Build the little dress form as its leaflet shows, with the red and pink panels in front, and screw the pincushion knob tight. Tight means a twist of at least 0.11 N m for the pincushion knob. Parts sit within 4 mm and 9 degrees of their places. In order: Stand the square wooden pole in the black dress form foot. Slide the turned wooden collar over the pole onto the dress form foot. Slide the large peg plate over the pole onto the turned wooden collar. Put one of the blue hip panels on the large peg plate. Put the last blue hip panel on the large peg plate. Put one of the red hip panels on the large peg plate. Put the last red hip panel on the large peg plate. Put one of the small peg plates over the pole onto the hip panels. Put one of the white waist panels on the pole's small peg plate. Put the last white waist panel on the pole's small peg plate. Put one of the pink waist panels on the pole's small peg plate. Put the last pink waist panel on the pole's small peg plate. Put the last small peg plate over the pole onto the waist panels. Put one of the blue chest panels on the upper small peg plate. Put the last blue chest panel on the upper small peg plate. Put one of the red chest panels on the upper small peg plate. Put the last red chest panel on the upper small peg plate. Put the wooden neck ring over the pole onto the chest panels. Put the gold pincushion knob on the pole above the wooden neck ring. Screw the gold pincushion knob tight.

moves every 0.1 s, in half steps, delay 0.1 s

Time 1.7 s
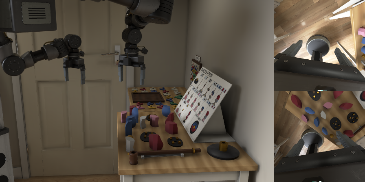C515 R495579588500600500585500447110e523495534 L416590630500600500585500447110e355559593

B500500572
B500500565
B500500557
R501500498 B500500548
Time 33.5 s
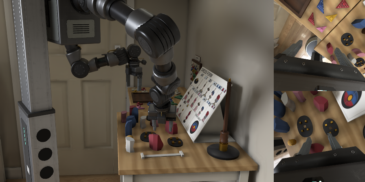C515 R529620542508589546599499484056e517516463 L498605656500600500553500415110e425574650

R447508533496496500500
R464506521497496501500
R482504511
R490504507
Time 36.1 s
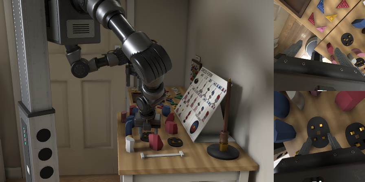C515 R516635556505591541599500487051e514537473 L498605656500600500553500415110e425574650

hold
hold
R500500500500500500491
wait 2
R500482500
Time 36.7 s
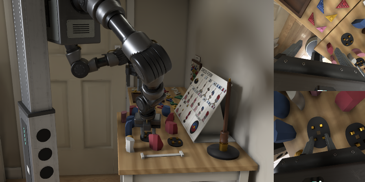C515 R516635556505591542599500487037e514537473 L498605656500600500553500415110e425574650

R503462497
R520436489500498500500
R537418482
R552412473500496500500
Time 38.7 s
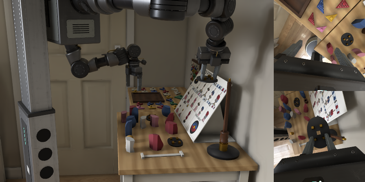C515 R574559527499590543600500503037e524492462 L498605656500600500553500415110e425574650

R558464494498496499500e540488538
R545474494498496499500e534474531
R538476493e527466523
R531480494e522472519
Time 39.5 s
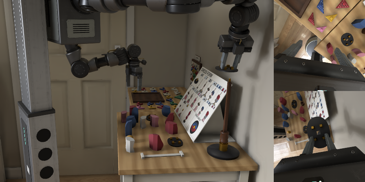C515 R590549525497591542600500506037e535487473 L498605656500600500553500415110e424574650

hold
hold
hold
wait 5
R505512489500498500500e503492499
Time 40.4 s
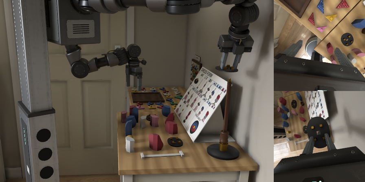C515 R590549525498591542600500506037e535487473 L498605656500600500553500415110e425574650

R510524478e499492502
R512530473e502494501
R511528476e503498503 Le500500500
R507524485e500498500
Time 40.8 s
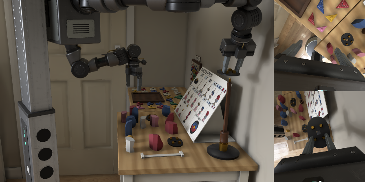C515 R592554521497591542600500507037e536486474 L498605656500600500553500415110e424573650

R502518495
R498516499
R498518499
R498516499
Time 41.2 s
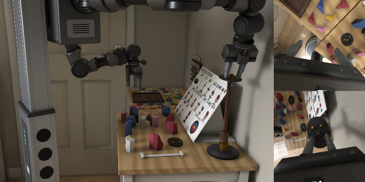C515 R592558519497591542600500507037e536486474 L498605656500600500553500415110e425574650

R500512500
R502510501
R499510502
hold
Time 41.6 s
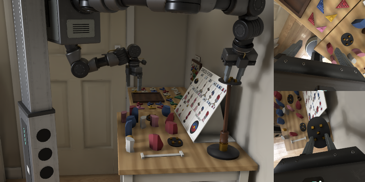C515 R592560519497591542600500507037e536487474 L498605656500600500553500415110e424574650

hold
hold
hold
R500518500
R500540500
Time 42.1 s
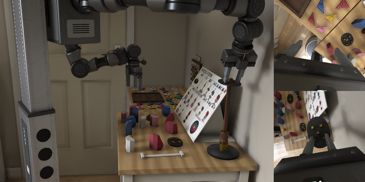C515 R592561519497591542600500507037e536487474 L498605656500600500553500415110e424574650

R500570500
R500590500
R500604500
R500606500
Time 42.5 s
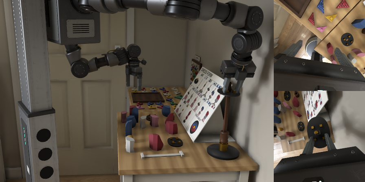C515 R592576519497591542600500507037e537494477 L498605656500600500553500415110e424574650

R498606499
R498604499
R500598500
R500588500
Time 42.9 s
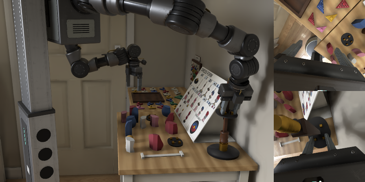C515 R592595519497591542600500507037e539502481 L498605656500600500553500415110e424574650

R500566500
R498542499
R498524499
R500516500
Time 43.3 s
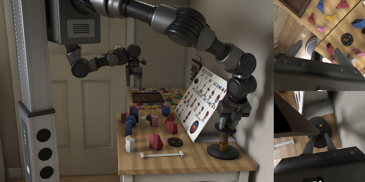C515 R592610519497591542600500507037e541510487 L498605656500600500553500415110e424574650

R500510500500502500500
hold
hold
R500500500500500500515
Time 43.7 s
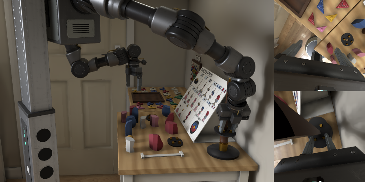C515 R592612519498591542600500506037e541512488 L498605656500600500553500415110e424574650

R500500500500500500510
hold
hold
hold
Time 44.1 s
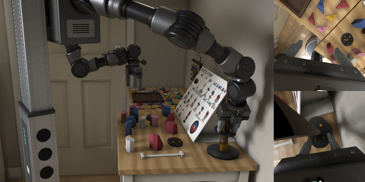C515 R592612519498591542600500506047e541512488 L498605656500600500553500415110e424574650

hold
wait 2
R499482493500500500509
R493466486
R460466482
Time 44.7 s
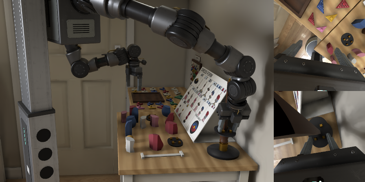C515 R592610518497591542600500506051e541511487 L498605656500600500553500415110e424574650

R421482486e456460418
R392496495
R385506516
R404510551500498500500
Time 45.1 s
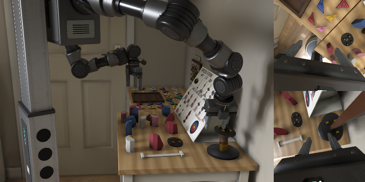C515 R576607516498591542600500506056e533504473 L498605656500600500553500415110e425574650

R432514586501492498500
R460512611502472492500
R472512619501452483500
R480510616500432476500
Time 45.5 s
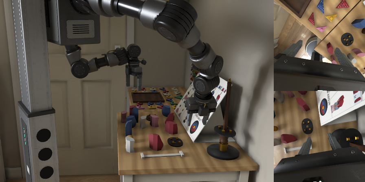C515 R564609534496591542598496518056e531504471 L498605656500600500553500415110e425574650

R479510613501418470500
R477510613502410468500e545524575
R478510611502408466500e546518583
R482510611503408469500
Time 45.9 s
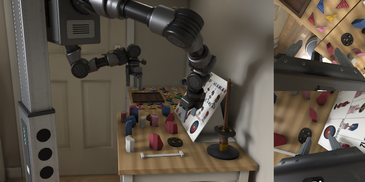C515 R559612557492592539570477568056e539511484 L498605656500600500553500415110e425574650

R481512610505408469500
R481510610507408470500
R479510609507408470500
R480508612507408470500
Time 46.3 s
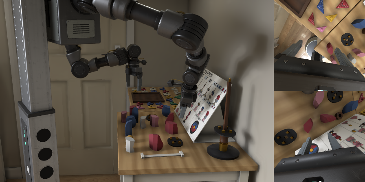C515 R556614579488592536508465593056e547514503 L498605656500600500553500415110e425574650

R479510609509408471500
R480510612511408472500
R481510610511406472500e511494626
R480510607512408475500
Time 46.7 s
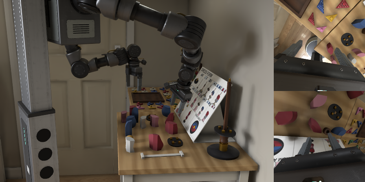C515 R552616602484593532444464575056e552516526 L498605656500600500553500415110e425574650

R480508607513410475500
R480508601513414477500
R483506591512422479500
R489504568509442484500
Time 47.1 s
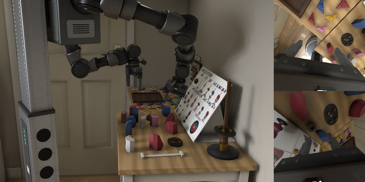C515 R548618623480594529407473524056e551515552 L498605656500600500553500415110e425574650

R491504544505462489500
R496502523502478495500
R497502512502488496500
hold
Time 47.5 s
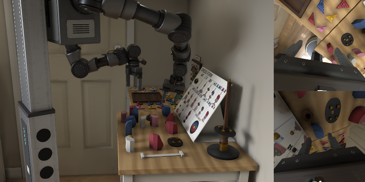C515 R546619631479594527402479498056e548514565 L498605656500600500553500415110e425574650

R499500502
hold
hold
R498514504
R495530506
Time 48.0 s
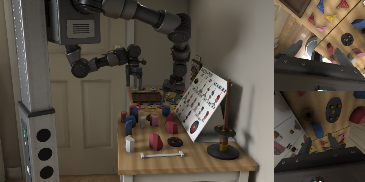C515 R546619632479594527402479497056e547514566 L498605656500600500553500415110e425574650

R491544509
R491544511
R491538509
R494526508
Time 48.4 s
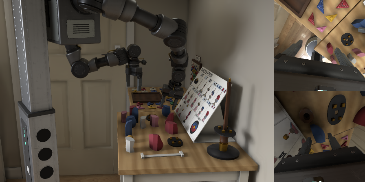C515 R545627634479594527402479497056e543520569 L498605656500600500553500415110e425574650

R497512503
R497504501
hold
hold
hold
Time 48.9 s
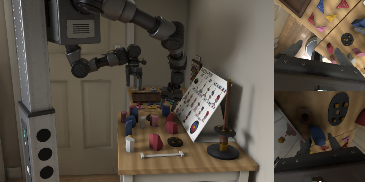C515 R544630635479594527402479497056e541523571 L498605656500600500553500415110e425574650

R500500500500500500477
hold
hold
hold
hold
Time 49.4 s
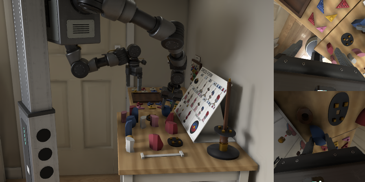C515 R544630635479594527402479497037e541523571 L498605656500600500553500415110e425574650

R500500500500502500494
hold
R500500500500500500500
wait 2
R500482500
R503460493499506502500
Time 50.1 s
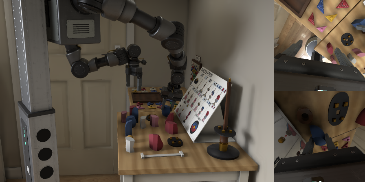C515 R544630635479594527402479497037e541523571 L498605656500600500553500415110e425574650

R516442465492528503500
R530438435483554503500
R542442409478572505500
R545448397475580506500e536460417
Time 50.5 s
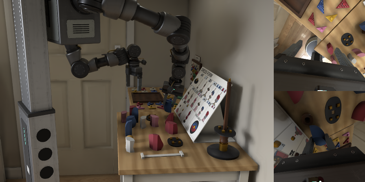C515 R548618626485596524405479523037e550514557 L498605656500600500553500415110e425574650

R546452394473584505500
R545452397474586504500
R546450395477586503500
R544452395478586499500
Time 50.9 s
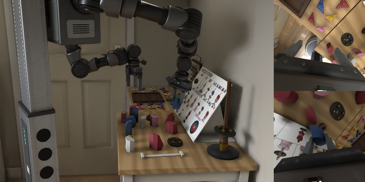C515 R556610607492598516431483570037e554508545 L498605656500600500553500415110e425574650

R546452394482586496500
R546450395483588494500
R546450395485588493500
R546452395484588491500e500466438
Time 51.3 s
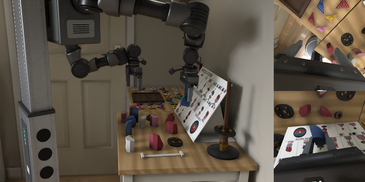C515 R566600586501600506484495598037e556503529 L498605656500600500553500415110e425574650

R546452395485586489500e499458445
R546450395488586488500e499448453
R546450394490588484500e496440450
R547456396493588481500e494442455 Le502504501
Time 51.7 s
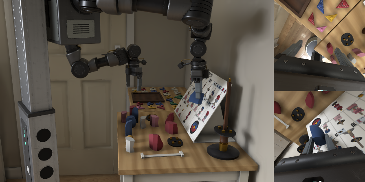C515 R576588562509599492550502586037e555491514 L498605656500600500553500415110e425574650

R556472396496590476500e491462456
R568486399497590472500
R571504407497582472500
R564514422498570475500
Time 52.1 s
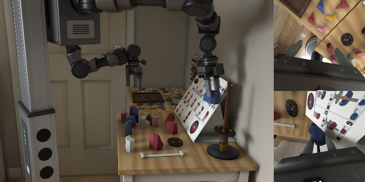C515 R586583544516597483588494548037e554487508 L498605656500600500553500415110e425575650

R549514445500552480500
R532510464500534487500
R517504482500518491500
R509502491500510496500
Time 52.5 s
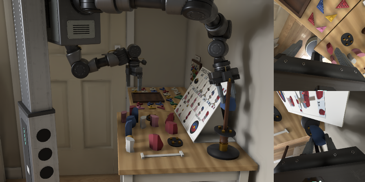C515 R596586531521595475598481511037e553490505 L498605656500600500553500415110e425575650

hold
hold
R500500500
hold
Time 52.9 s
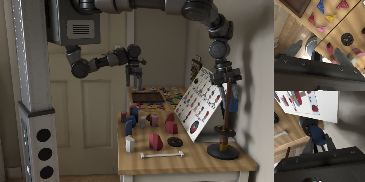C515 R598586530522594474598479506037e553490505 L498605656500600500553500415110e425575650

hold
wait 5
R498516499
R497534497
R494554493498500499500
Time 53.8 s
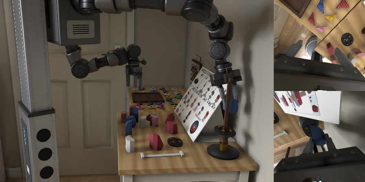C515 R597588529521594474598480506037e553491505 L498605656500600500553500415110e425575650

R494560493499500497500
R494554495
R495540496501498498500
R496524498
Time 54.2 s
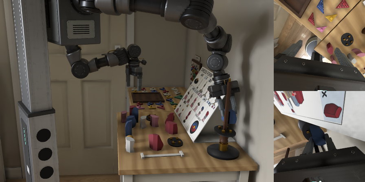C515 R596599528522594473597479506037e553497507 L498605656500600500553500415110e425575650

R498514499e501504507
R500508500
R500508500
R500512500
